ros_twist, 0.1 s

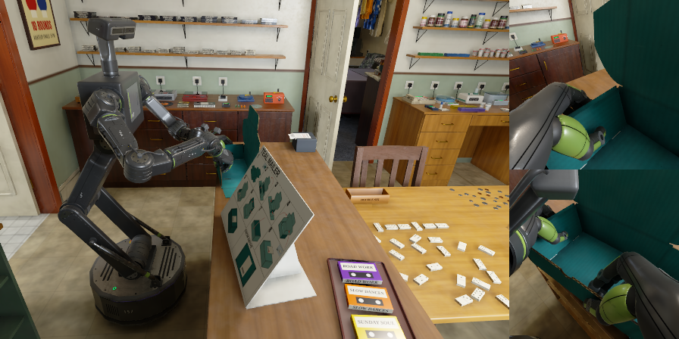R 469 -120 922, -30 43 -85, 90 43 -10, 0, tips 15 38 124, 21 52 125, 5 50 124, -13 44 119, -28 50 109. L 527 34 919, 60 4 -80, -28 -92 -26, 18, tips 19 -39 120, 20 -75 125, 4 -67 123, -13 -72 122, -28 -74 109. Base. Camera 504 -1401 1538, 9 89 -44, 100 -8 3

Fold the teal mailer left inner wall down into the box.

right_twist: {linear: {x: 0.000, y: 0.000, z: 0.000}, angular: {x: 0.00, y: 0.00, z: 0.00}}
right_gripper: {position: 0.000}
right_thumb: {thumb_x: 0.000, thumb_y: 0.000, thumb_z: 0.000}
right_index: {index_x: 0.000, index_y: 0.000, index_z: 0.000}
right_middle: {middle_x: 0.000, middle_y: 0.000, middle_z: 0.000}
right_ring: {ring_x: 0.000, ring_y: 0.000, ring_z: 0.000}
right_little: {little_x: 0.000, little_y: 0.000, little_z: 0.000}
left_twist: {linear: {x: -0.012, y: 0.015, z: -0.018}, angular: {x: 0.00, y: 0.00, z: 0.00}}
left_gripper: {position: 0.002}
left_thumb: {thumb_x: -0.010, thumb_y: 0.040, thumb_z: 0.019}
left_index: {index_x: 0.003, index_y: -0.026, index_z: 0.011}
left_middle: {middle_x: 0.000, middle_y: 0.000, middle_z: 0.000}
left_ring: {ring_x: 0.000, ring_y: 0.000, ring_z: 0.000}
left_little: {little_x: 0.000, little_y: 0.000, little_z: 0.000}
cmd_vel: {linear: {x: 0.000, y: 0.000}, angular: {z: 0.00}}
